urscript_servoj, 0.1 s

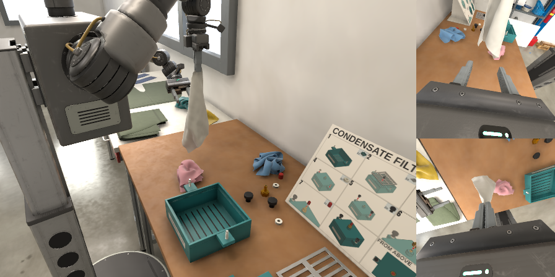R joints 134 -3 -115 99 -55 39 26, 453 13 1212, 0 0 -100, -20 -98 0, 2. L joints 78 54 -102 91 -31 48 42, 498 212 1022, -16 -89 -42, -98 18 0, 56. Torso joints 830. Base. Camera -50 -816 1454, 48 73 -48, 83 -55 0
servoj([2.3328, -0.0582, -2.0077, 1.7336, -0.9609, 0.6726, 0.4623]) # right
rq_move(250) # right
servoj([1.3631, 0.9347, -1.7747, 1.5906, -0.5392, 0.8446, 0.7391]) # left
rq_move(125) # left
set_torso([0.830])
set_base([0.000, 0.000, 0.0000])

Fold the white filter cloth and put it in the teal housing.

servoj([2.3344, -0.0595, -2.0085, 1.7366, -0.9590, 0.6721, 0.4466]) # right
rq_move(244) # right
set_base([0.000, 0.000, -0.0004])
